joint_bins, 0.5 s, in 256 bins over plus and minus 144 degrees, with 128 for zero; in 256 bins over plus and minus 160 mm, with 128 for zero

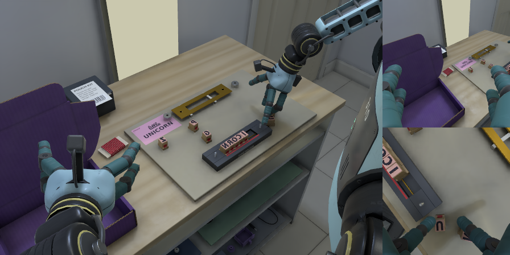R joints 55 106 -93 128 -104 34 -95, 336 -375 79, 32 20 -93, 51 -86 0, 112, tips 19 -89 118, 19 89 118, -19 23 131, -19 -23 131. L joints -1 49 8 131 -91 55 -125, 465 164 319, 54 -77 -34, -83 -54 -12, 112, tips 19 66 131, 19 -66 131, -19 -66 131, -19 66 131. Torso joints 705. Base. Camera 172 415 720, 32 -65 -68, -89 -45 1

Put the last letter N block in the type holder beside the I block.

128 130 127 127 126 127 135 255 128 128 128 128 128 128 128 128 128 128 128 128 128 128 128 128 128 128 128 255 128 128 128 128 128 128 128 128 128 128 128 128 128 128 128 128
